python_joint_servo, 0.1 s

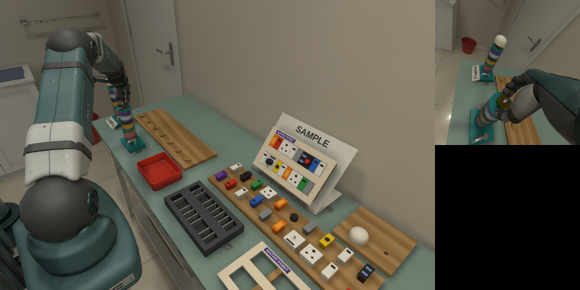R joints -59 51 69 22 15, 416 641 210, -12 11 -99, 68 73 0, 40, tips 15 20 124, 24 73 125, 6 77 126. Torso joints 691. Base. Camera 71 -412 718, 52 63 -58, 76 -65 -1
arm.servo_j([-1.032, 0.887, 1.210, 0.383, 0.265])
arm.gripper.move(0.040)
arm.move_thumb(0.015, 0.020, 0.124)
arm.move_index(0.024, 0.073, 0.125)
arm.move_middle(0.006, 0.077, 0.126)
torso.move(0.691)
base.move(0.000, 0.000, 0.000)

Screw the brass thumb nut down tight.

arm.servo_j([-1.037, 0.889, 1.202, 0.386, 0.163])
arm.gripper.move(0.020)
arm.move_thumb(0.016, 0.033, 0.122)
arm.move_index(0.024, 0.067, 0.124)
arm.move_middle(0.006, 0.070, 0.124)
